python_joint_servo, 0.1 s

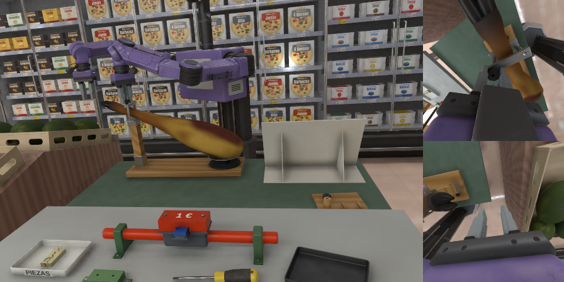R joints 128 44 54 80 84 106 -42, 570 -302 1173, 0 1 -100, 58 -82 0, 33. L joints 89 -2 111 69 -46 -139 27, 501 -78 1154, 0 0 -100, -100 9 0, 26. Torso joints 841. Base. Camera 1244 1258 1383, -65 -70 -29, -71 70 -9
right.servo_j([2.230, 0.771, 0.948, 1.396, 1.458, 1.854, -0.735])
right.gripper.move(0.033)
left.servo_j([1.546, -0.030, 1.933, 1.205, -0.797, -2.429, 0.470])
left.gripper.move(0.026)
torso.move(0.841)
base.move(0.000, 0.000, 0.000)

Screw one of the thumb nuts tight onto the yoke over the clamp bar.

right.servo_j([2.234, 0.769, 0.948, 1.394, 1.458, 1.858, -0.736])
left.servo_j([1.531, -0.036, 1.960, 1.203, -0.789, -2.472, -0.087])
left.gripper.move(0.000)
torso.move(0.839)
